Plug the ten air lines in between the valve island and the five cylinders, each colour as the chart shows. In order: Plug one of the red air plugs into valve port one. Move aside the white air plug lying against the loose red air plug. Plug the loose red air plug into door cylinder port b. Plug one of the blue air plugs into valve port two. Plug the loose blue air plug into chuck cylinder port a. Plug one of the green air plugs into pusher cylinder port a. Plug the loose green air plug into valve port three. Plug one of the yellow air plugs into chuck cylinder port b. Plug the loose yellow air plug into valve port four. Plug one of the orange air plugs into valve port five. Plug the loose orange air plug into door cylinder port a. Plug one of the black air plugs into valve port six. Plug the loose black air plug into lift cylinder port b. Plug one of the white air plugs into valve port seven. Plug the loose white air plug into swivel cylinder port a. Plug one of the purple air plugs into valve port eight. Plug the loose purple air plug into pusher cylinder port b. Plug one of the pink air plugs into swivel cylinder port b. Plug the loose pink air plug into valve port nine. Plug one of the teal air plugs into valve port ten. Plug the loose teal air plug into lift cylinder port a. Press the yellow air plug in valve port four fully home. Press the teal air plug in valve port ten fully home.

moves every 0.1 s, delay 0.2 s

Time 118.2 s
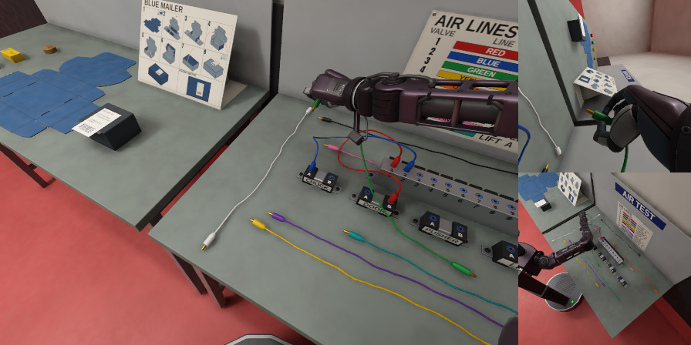C550 R535587378503570572413467536004t515527591i515548592m506538553r492536547l482535543e592540289 E500550

B499501498
B497503490
B492507477
B487512461
B482517448
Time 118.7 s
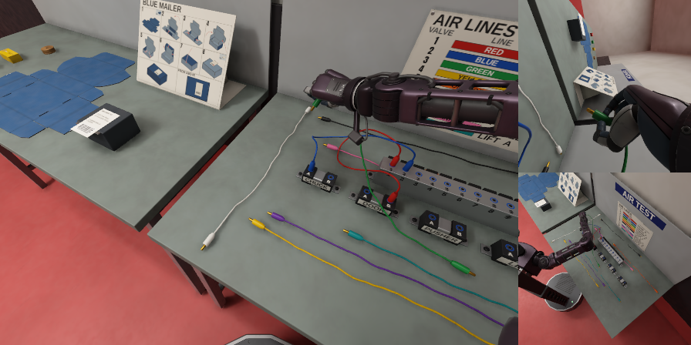C550 R535587377503570572413467536004t515527591i515548592m506538553r492536547l482535543e592540286 E500550

B478521437
B476523431
B476525426
B476525426
B476524429
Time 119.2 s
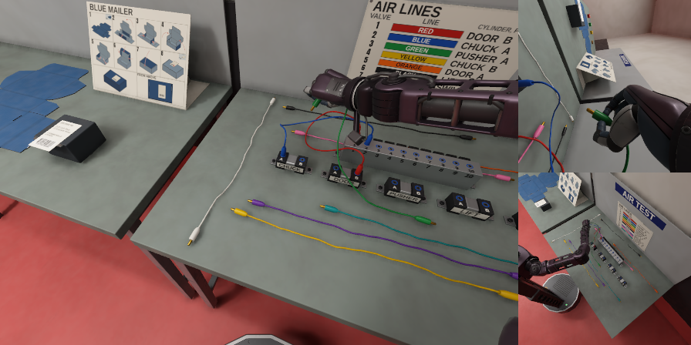C550 R535587377503570572413467536004t515527591i515548592m506538553r492536547l482535543e592540285 E500550

B478521435
B481518444
B486514456
B490510470
B495504486
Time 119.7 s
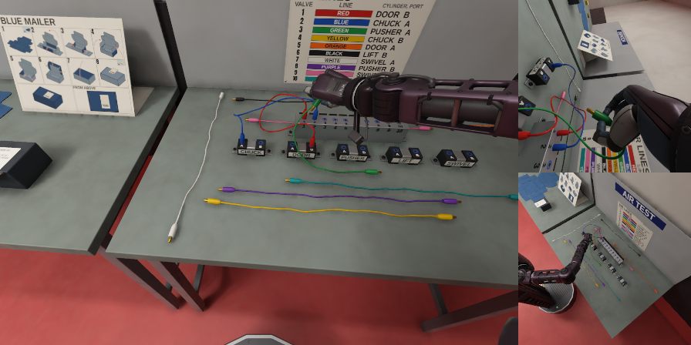C550 R535587378503569572413466536004t515527591i515548592m506538553r492536547l482535543e592540289 E500550

hold
hold
hold
hold
hold
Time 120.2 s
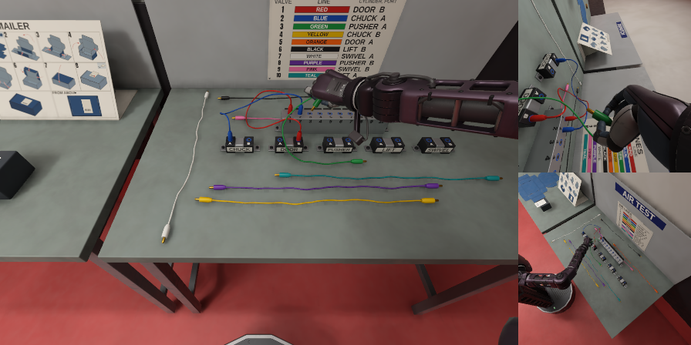C550 R535587378503570572413466536004t515527591i515548592m506538553r492536547l482535543e592540288 E500550

hold
hold
hold
R503500503502496497500
R508500507505492494500
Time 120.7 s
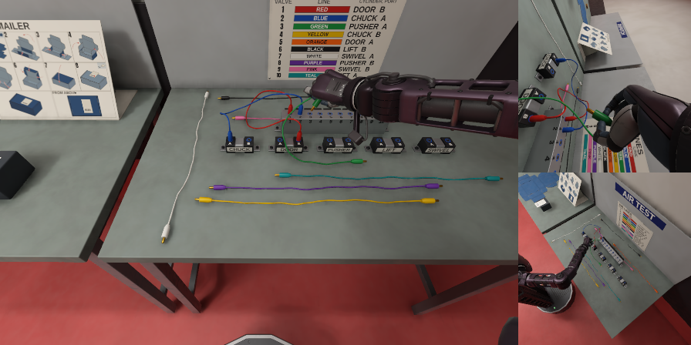C550 R535587378503570572413467536004t515527591i515548592m506538553r492536547l482535543e592540289 E500550

R513501511507488492500
R516502513508486490500t500508496
R516508514510485489500t501509495i502492495
R514517512511485489500t501511495i502490495
R513529509512486489500t501512494i502489494
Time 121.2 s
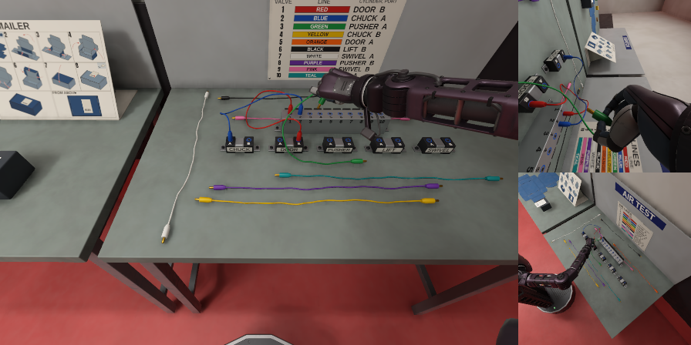C550 R541588383498562578405475517004t515527590i515548592m506538553r492536547l482535543e592545290 E500550

R511538505512488490500t501513494i502488493
R509545502512489491500t502514493i502486492
R507546501512490492500i501486491
R508544500511492492500t502510496i501490495
R510539500509493493500t502506498i501494497
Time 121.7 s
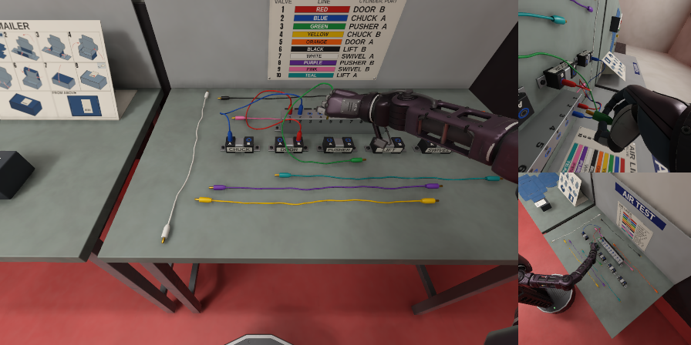C550 R546602387490549587401490494003t514528590i516548592m506538553r492536547l482535543e591560291 E500550

R511524501506496496500
R509510501
R505501500t501507497
hold
R500499499
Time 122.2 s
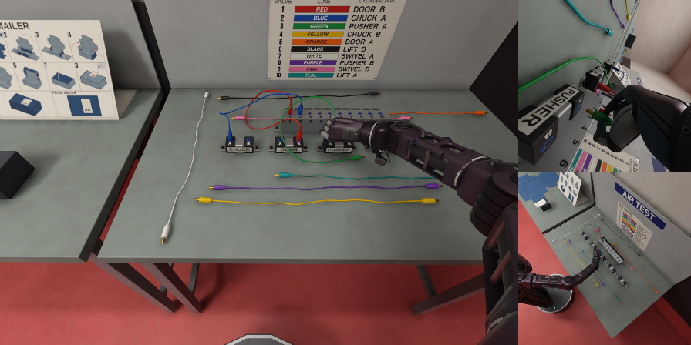C550 R551617387485538591401500483004t515527591i515548592m506538553r492536547l482535543e587574291 E500550

hold
hold
hold
hold
hold
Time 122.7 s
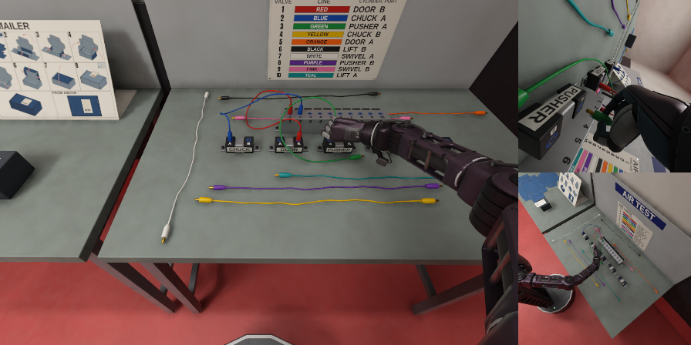C550 R552617388485538591401500484004t515527590i515548592m506538553r492536547l482535543e587574291 E500550

hold
hold
hold
hold
R499501499500500498500
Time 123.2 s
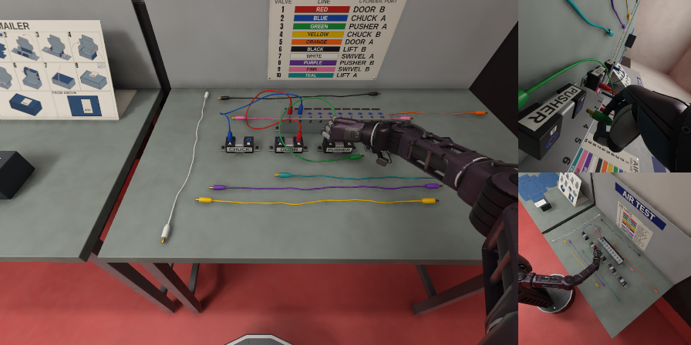C550 R552617388485538591401500484004t515527590i515548592m506538553r492536547l482535543e587574291 E500550

R499503499500500497500
R498505499
R499505499500500499500
R499506499
R499505499
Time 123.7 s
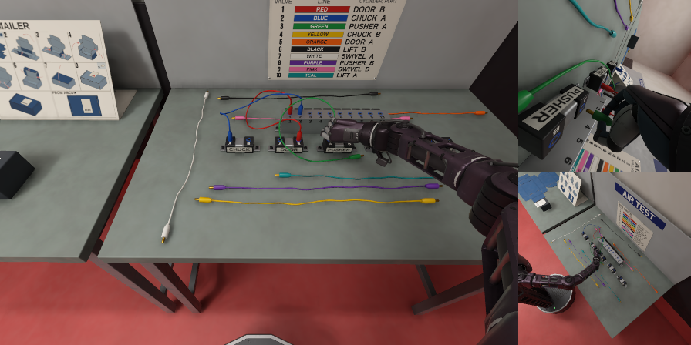C550 R552619388486539591401502484004t515527590i515548592m506538553r492536547l482535543e587575291 E500550

R498505499
R499504499
hold
R500502499t502508497i502492495
Rt502509496i502490494
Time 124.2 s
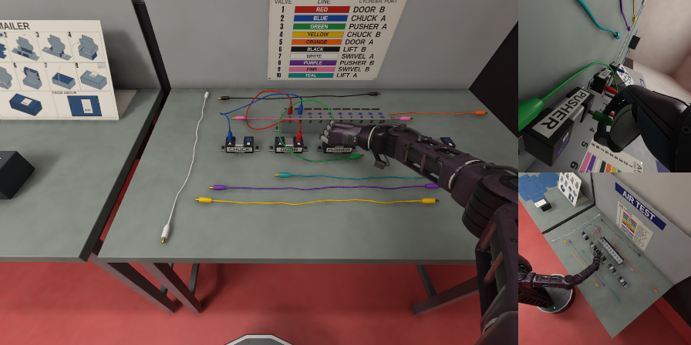C550 R552621388486539591401502484004t514527590i515548592m506538553r492536547l482535543e586576292 E500550

Rt502511495i502489493
Rt502512494i502488492
R500502499499500502500t503519490i504483488
R501502499499500506500t504522487i505480485
R502503499499500509500
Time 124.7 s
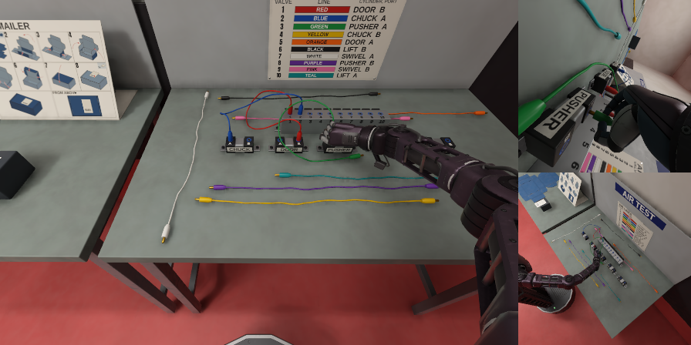C550 R552622388486539591401502484003t514527590i515548591m506538553r492536547l482535543e586576292 E500550

R503506499498500510500
R501510499498500509500
R500512500499500507500
R499513499499500504500
R500512499499500502500
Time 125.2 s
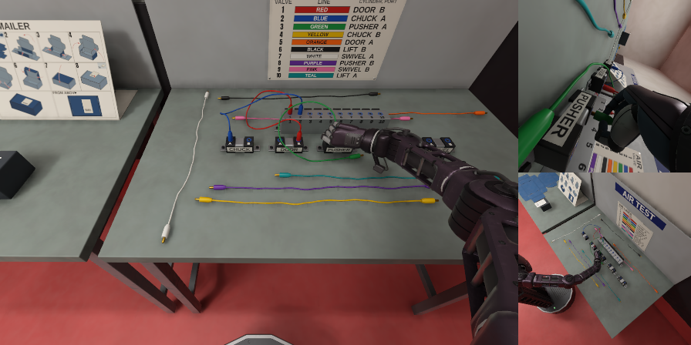C550 R552623388480539590402487484002t513529589i515548591m506538553r492536547l482535543e582581293 E500550

R500512500499500501500
R500508500
hold
hold
R500505500500500497500
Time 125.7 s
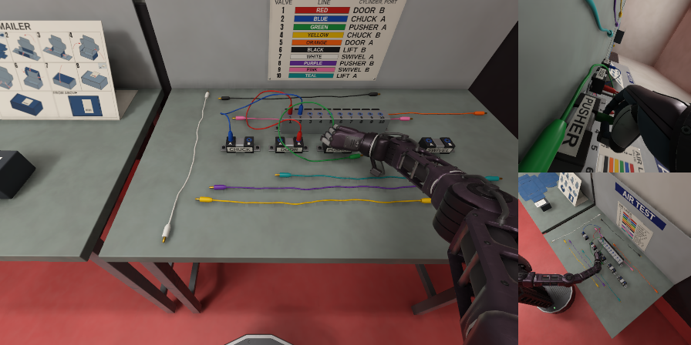C550 R552625388479538590403483484001t511529589i515548591m506538553r492536547l482535543e580583294 E500550

R500502500500500494500t508520488
R500499499501500492500
R500496499501500493500
R500497499501500495500
hold
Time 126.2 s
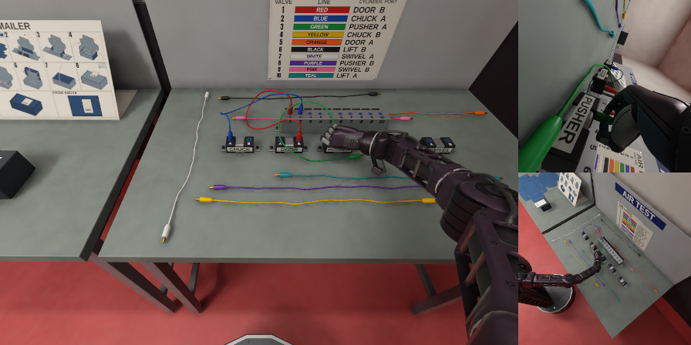C550 R552624388481539590402490484002t513529590i515548591m506538553r492536547l482535543e583580293 E500550

R500498499
hold
hold
Rt503512494i503488493
Rt499500500i500499500
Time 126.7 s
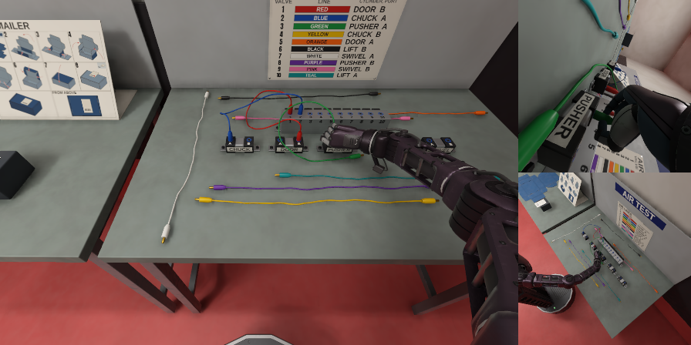C550 R552624387482539590402493484002t514529590i515548591m506538553r492536547l482535543e584580292 E500550

Rt500498500i500502500
Rt500496500i500503500
Rt500492500i499509499m500499502r500500501l500499501
Ri499510499m500499506r500497503l501497503
Rt500496500i499507499m500498506r500498505l500499504
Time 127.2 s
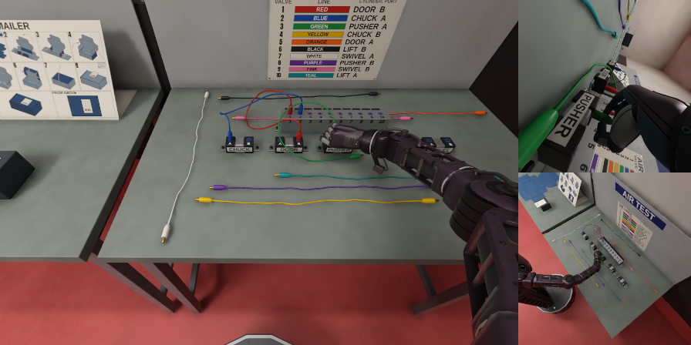C550 R552623388483539590402493484007t514525590i515552592m506538553r492536547l482535543e584579292 E500550

Ri500502500m500500506r500499503l500499503
R499497495r500500502l500501503
R501494490m500501503r500500502
R503486484i500499500l500500502
R503475480r500500502
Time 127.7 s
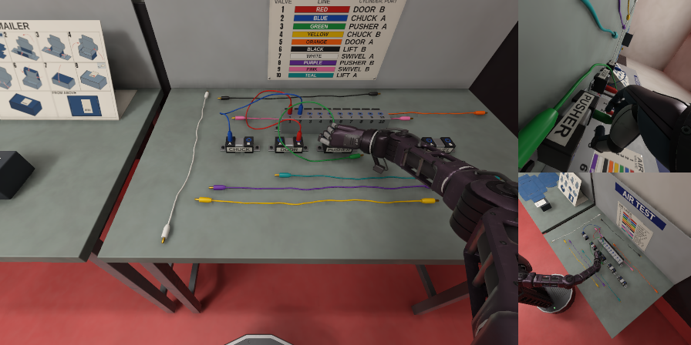C550 R552623387482539590402493484016t514520590i514560591m506537561r492534551l482533547e584579292 E500550

R502463483r500500502
R500451490l501500501
R499445497r500500502
R499441499r500500501e511461495
R499448499l500499501
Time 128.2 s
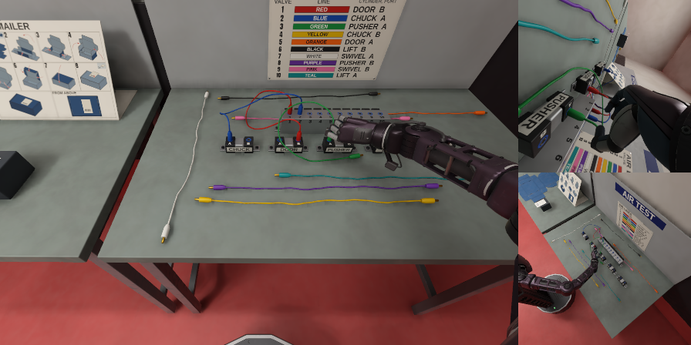C550 R554607380483539590401493484016t514520590i514559591m506537562r492534555l482533549e597567284 E500550

R499461499
R499477499
hold
hold
hold
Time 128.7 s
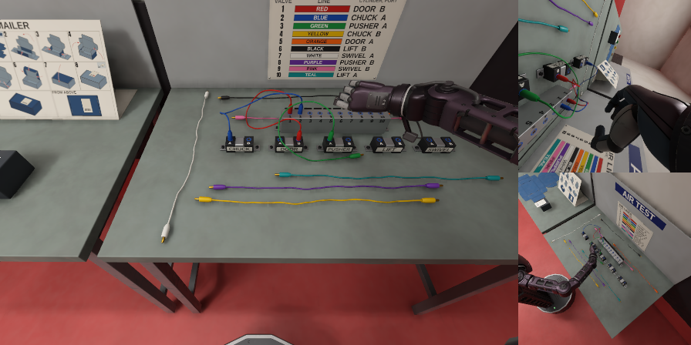C550 R554587380483539590402493484016t514520590i514559591m506537562r492534555l482532550e599555283 E500550

R500499499498504502500t498490501i498512502
R501498498495508503500t498487505i498515505
R502498498492512505500t499488504
R503498497491514506500i500505502
R503498498490516507500t500497501
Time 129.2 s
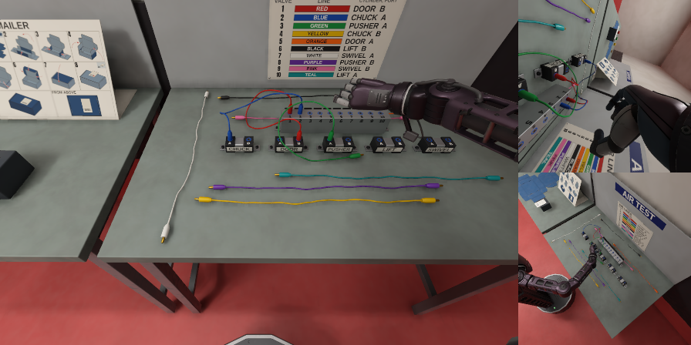C550 R554587380487543590401490491032t513510593i512571595m506537562r492534555l482532550e600554282 E500550

R503497498490516507500
R503498498490516507500
R503498498489516507500
R503498498489516507500
R503497498489516507500
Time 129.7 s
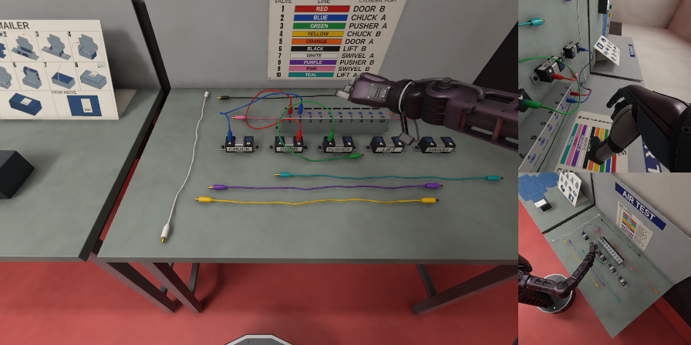C550 R557587379505557582404479520038t513505595i513573596m506537562r492534555l482532550e600545281 E500550

R503498498489516507500
R504498499490516506500
R504498499490516506500
R504497499490517507500
R504497499490517507500
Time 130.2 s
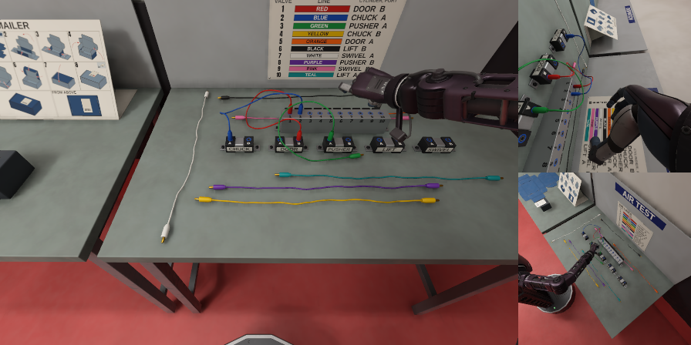C550 R560587378517572567417474549038t513505595i513573596m506537562r492534555l482532550e595531283 E500550

R504498499489516506500
R505500498489516506500
R504500498489516507500
R504500499490517508500
R504500499489517507500e497500504
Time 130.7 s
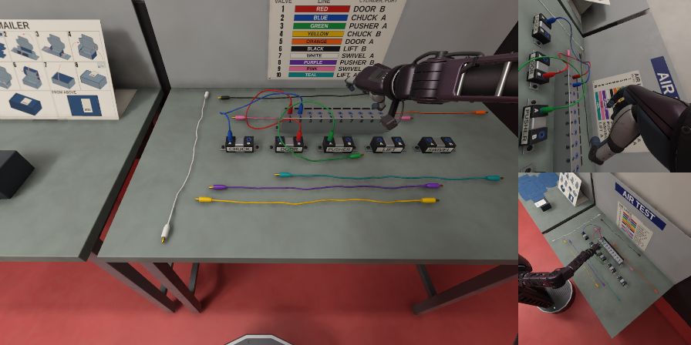C550 R563587377524585547437477574038t513505595i513573596m506537562r492534555l482532550e590525284 E500550

R504501499489516507500e500507505
R505502499489516507500e503511503
R505503499490516507500e502514505
R505503499490516507500e502516506
R505505499490516507500e501516506
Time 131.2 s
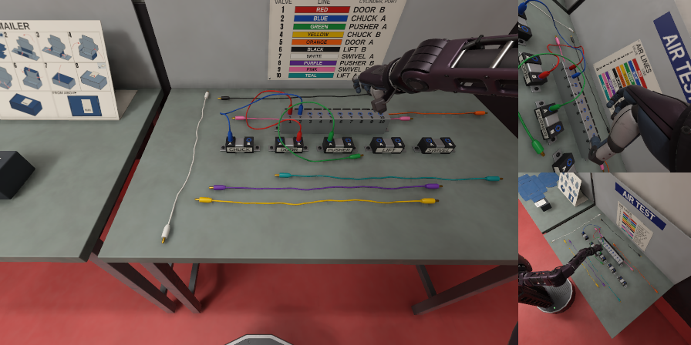C550 R565588377523594526460485591038t513505595i513573596m506537562r492534555l482532550e589527286 E500550

R506507499490517507500e499517508
R506509499490517507500e497516509
R506512499490516507500
R506516499490516507500
R506521499490516507500
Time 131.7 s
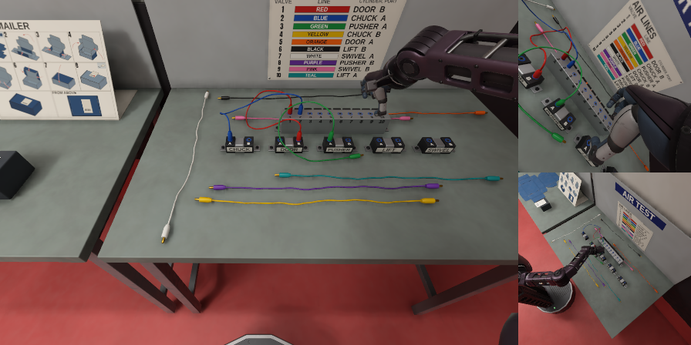C550 R568592376514599501491500600038t513505595i513573596m506537562r492534555l482532550e588536291 E500550

R505530499490515506500
R506540498491514505500
R505545498492512505500
R506545498493511505500
R504536499494509504500e488521510
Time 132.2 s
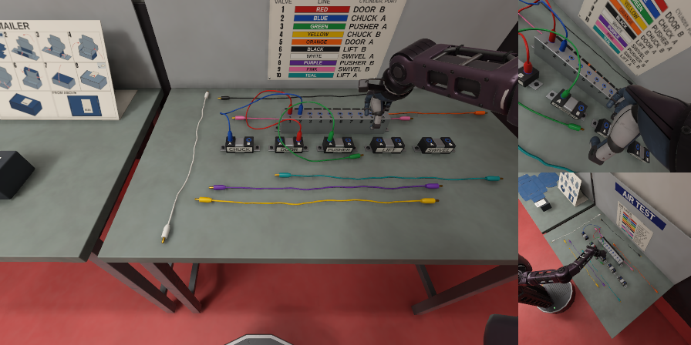C550 R571605375502599483514516598038t513505595i513573596m506537562r492534555l482532550e584542296 E500550

R502525499496507502500
R500511499
R500504498500501500500
hold
R499499499
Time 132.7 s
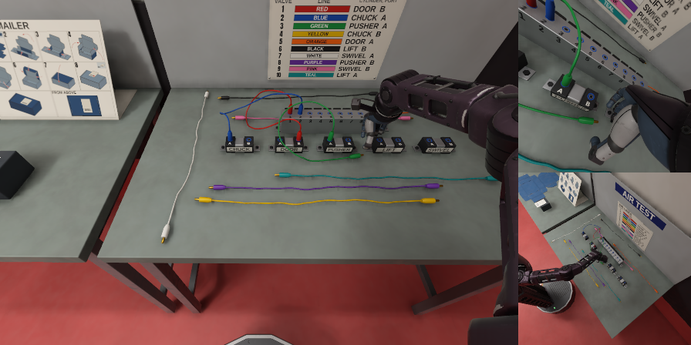C550 R573621374493597475526526593038t513505595i513573596m506537562r492534555l482532550e580551299 E500550

hold
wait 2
R498506497
R497514495
R496521493
R495523492
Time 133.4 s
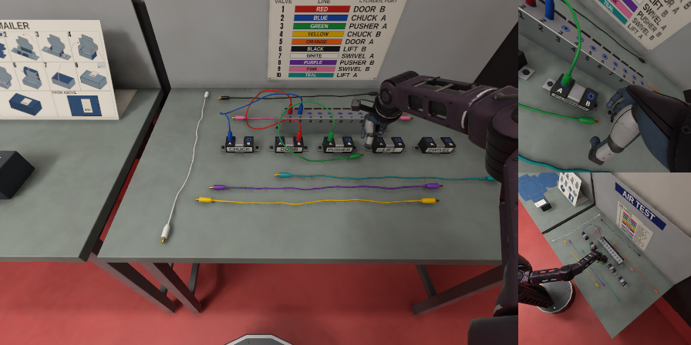C550 R572622374493597475526526593038t513505595i513573596m506537562r492534555l482532550e580553299 E500550

R495520492
R497515491
R498508489
R498503487e511500492
R496500485e513499491
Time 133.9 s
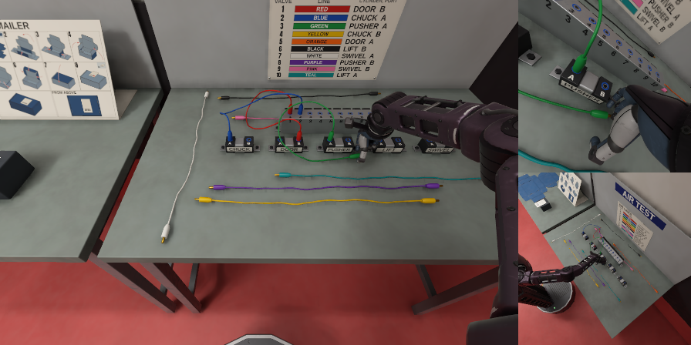C550 R571632370493597475526526593038t513505595i513573596m506537562r492534555l482532550e582556298 E500550

R495500483e513496491
R493500481
R492499481
R493495485e512498490
R495490490e510501492
